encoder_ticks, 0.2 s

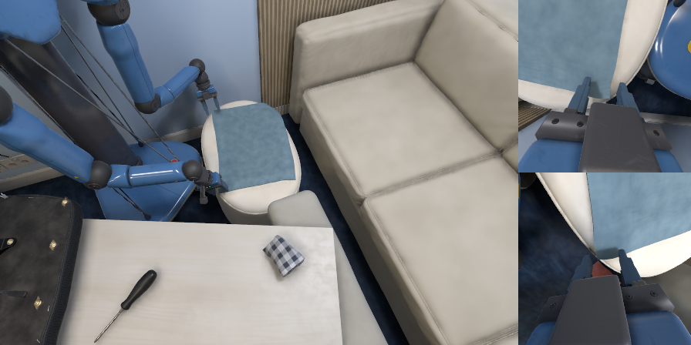R joints -35 6 80 5 -69 -93, 441 60 420, 20 23 -95, 77 57 30, 50. L joints 87 -12 98 22 -100 -137, 177 434 427, 36 -26 -90, -76 -63 -13, 50. Torso joints 384. Camera 873 -328 1497, -26 43 -86, 89 45 -4
1646,2114,2962,2099,1265,992,50,3033,1912,3164,2304,910,486,50,384

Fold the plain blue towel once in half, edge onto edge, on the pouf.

1652,2119,2928,2116,1300,976,50,3040,1912,3141,2309,934,479,50,384
